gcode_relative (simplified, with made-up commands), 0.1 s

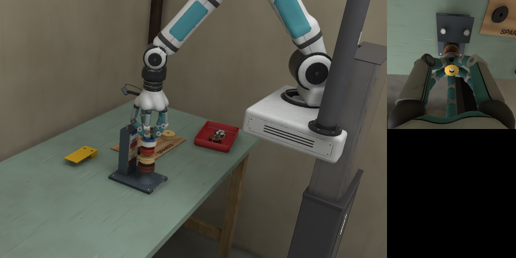R 458 262 188, 0 0 -100, -72 -69 0, 26, tips 0 -21 146, 20 -7 147, 13 17 147, -12 17 147, -19 -7 146. Camera -269 1315 789, 43 -80 -41, -85 -52 12

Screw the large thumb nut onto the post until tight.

G91 G1 X0.8 Y-0.3 Z0.3 A0.0 B0.0 C-0.4 S27.0
